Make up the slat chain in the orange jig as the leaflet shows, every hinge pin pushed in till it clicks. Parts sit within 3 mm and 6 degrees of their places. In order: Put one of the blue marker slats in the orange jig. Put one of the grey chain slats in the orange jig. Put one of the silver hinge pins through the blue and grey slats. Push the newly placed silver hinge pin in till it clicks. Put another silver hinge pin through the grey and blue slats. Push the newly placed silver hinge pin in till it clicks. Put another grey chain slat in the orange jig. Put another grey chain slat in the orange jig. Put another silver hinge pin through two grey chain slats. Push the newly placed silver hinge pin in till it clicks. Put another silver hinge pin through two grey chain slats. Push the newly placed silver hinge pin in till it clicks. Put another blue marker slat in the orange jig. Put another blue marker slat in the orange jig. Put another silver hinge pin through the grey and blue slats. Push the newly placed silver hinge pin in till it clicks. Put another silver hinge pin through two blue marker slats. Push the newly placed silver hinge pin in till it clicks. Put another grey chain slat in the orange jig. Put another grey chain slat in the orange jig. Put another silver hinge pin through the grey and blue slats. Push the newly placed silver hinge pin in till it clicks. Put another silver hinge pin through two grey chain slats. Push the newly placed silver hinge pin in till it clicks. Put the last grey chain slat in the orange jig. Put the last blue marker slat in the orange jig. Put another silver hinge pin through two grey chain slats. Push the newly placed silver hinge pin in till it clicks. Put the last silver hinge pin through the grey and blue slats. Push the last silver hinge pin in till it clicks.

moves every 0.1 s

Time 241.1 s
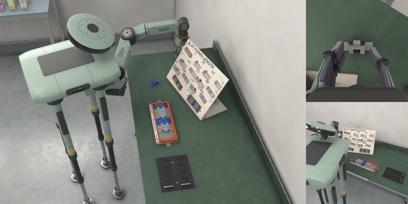C546 R548852698500600500584500554056e459807687

hold
hold
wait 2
R500508500
R499516500500500500495
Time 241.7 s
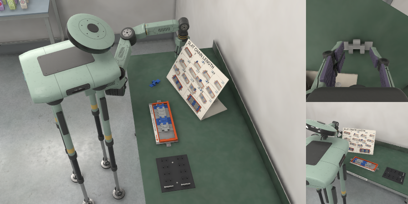C546 R548853698500600500585500553056e459807687

R499517501
R499512501
R500506500
R500502500
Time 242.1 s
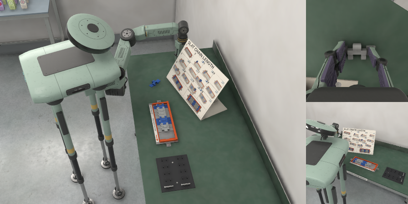C546 R547859698500600500585500553051e458810688

hold
R500500500500500500485
hold
hold
